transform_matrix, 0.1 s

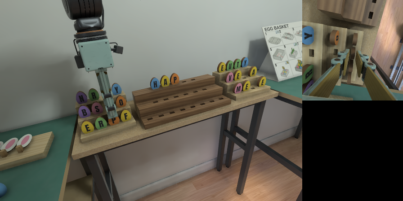R 881 248 884, 0 0 -100, -100 -6 0, 21. Base. Camera 370 234 1144, 86 -24 -44, -32 -94 -11
matrix: 0.062 -0.998 -0.002 0.881 -0.998 -0.062 0.000 0.248 -0.001 0.002 -1.000 0.884; gripper: 0.021
base: 0.000 0.000 0.000

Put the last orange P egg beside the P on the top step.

matrix: 0.062 -0.998 0.003 0.880 -0.998 -0.062 0.002 0.248 -0.002 -0.003 -1.000 0.876
